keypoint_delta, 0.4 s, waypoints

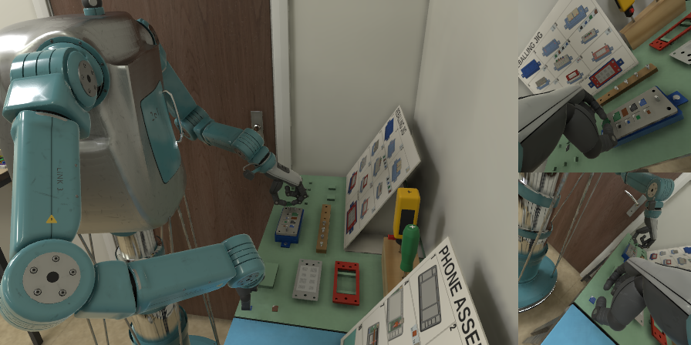R -54 597 593, 0 100 1, 15 -1 99, 7, tips 18 31 107, 18 63 108, 6 43 74. L 56 575 926, 2 100 0, -100 2 -1, 5, tips 18 -32 107, 18 -59 109, 7 -44 64. Base. Camera 624, -3 45 89, 100 6 0

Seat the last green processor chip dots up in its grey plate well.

R500500500499500496501500505t500500500i499500500m500500500 L488513452505500501494500491t500499498i501504498m500500500
